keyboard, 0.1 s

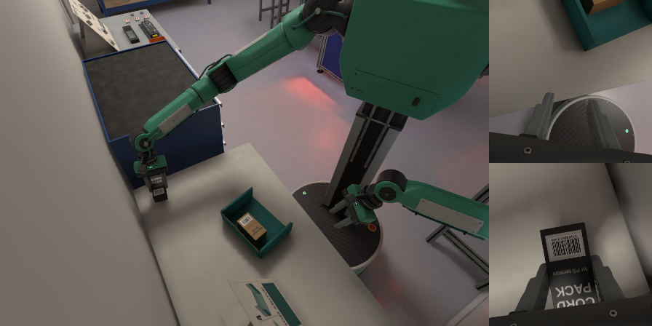R -347 864 613, 9 95 -29, -95 0 -32, 49. L 284 782 428, -46 89 4, -13 -10 99, 40. Camera 927, -1 76 65, 100 1 0

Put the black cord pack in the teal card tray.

R> d10 r19 s3 q1 x10 L> d1
